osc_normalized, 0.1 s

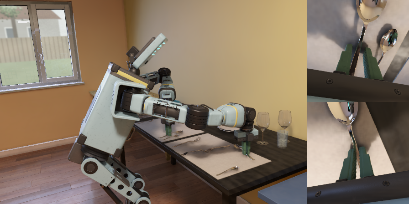R 630 -371 18, 1 1 -100, 100 -5 1, 8. L 335 61 19, 0 0 -100, 22 -98 0, 22. Base. Camera -65 -1439 566, 20 96 -21, 97 -22 -7

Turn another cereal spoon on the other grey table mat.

[-0.002, -0.002, 0.034, 0.000, 0.000, 0.000, 0.99, -0.001, -0.001, 0.011, 0.000, 0.000, 0.000, 0.60, 0.000, 0.000, 0.000]
